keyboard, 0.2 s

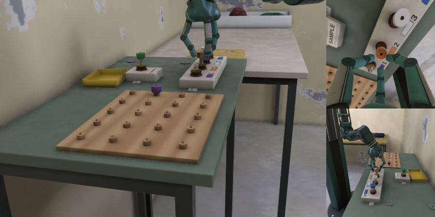R 108 208 1040, 0 100 0, 95 0 -32, 33, tips 0 -25 152, 20 12 152, -22 12 153. Base. Camera 292, -1 34 94, 100 4 0

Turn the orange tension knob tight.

> w1 index 3 1 1
